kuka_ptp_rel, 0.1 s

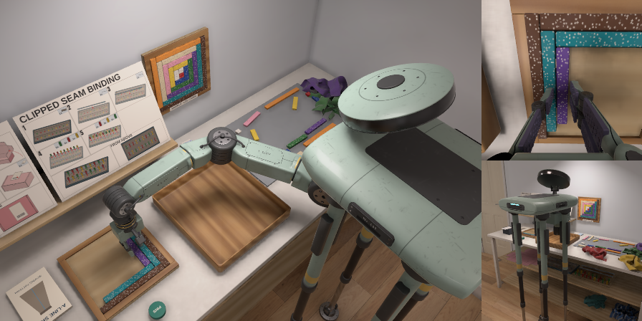R joints -28 97 -92 70 -83 91 -88, 515 559 47, 1 0 -100, -10 100 0, 29. Torso joints 602. Base. Camera -213 710 1203, 52 -42 -74, -61 -79 2

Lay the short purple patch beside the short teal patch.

PTP_REL {A1 0.96, A2 0.75, A3 0.50, A4 1.22, A5 0.60, A6 0.55, A7 1.09}
